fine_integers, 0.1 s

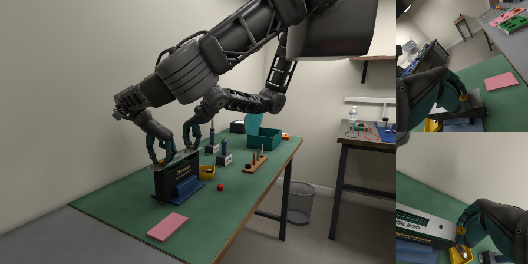R 406 -28 153, 0 1 -100, 87 -50 0, 18, tips 14 28 124, 24 61 126, 6 61 126, -10 42 56. L 454 153 153, 0 0 -100, 100 8 0, 18, tips 17 -29 125, 24 -62 125, 6 -62 125, -10 -42 57. Base. Camera 125 817 432, 28 -93 -24, -96 -29 -1
40573,-2811,15341,-27113,-15745,-122,1821,1429,2786,12407,2446,6071,12592,628,6142,12569,-986,4160,5600,45437,15301,15294,21296,23079,-3,1842,1659,-2883,12481,2373,-6227,12500,616,-6223,12539,-971,-4199,5668,0,0,0

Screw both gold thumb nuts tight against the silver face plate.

40568,-2811,15341,-24480,-19573,-107,3438,1429,1886,12407,2446,7271,12492,628,7142,12469,-986,4060,6000,45362,15181,15294,17877,25819,0,3249,1559,-2083,12481,2373,-7227,12500,616,-7123,12539,-971,-4099,5969,1,2,1
